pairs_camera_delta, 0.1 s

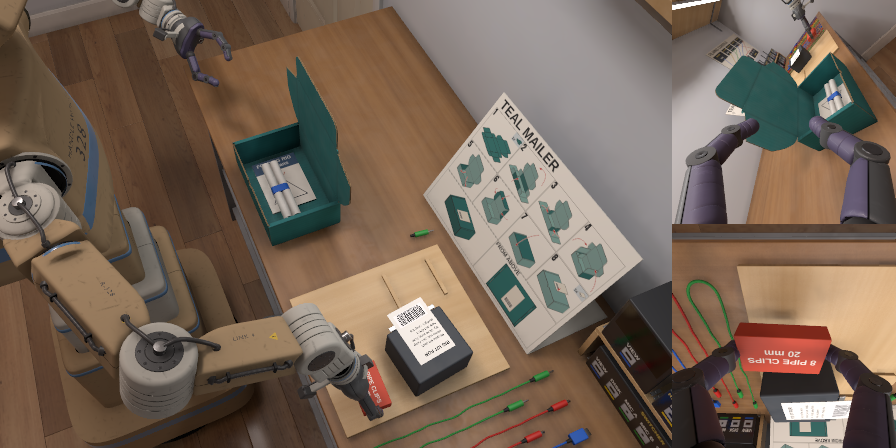R 55 288 1117, 31 43 85, -35 -78 52, 77, tips 0 -49 146, 0 45 147. L -255 -342 1385, 67 68 -29, -50 71 50, 51, tips 0 34 146, 0 -33 147. Base. Camera 1910, -1 -55 -84

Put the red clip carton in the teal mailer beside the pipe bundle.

R: position x=-19 y=-35 z=-16 rotation rx=+0.0 ry=-0.3 rz=+0.2 grip=-15 thumb thumb_x=+0 thumb_y=+26 thumb_z=-3 index index_x=+0 index_y=-37 index_z=-8 | L: position x=+0 y=+0 z=+0 rotation rx=+0.0 ry=-0.1 rz=+0.0 index index_x=+0 index_y=+0 index_z=+0 | base forward=+0 left=+0 turn_left=+0.0
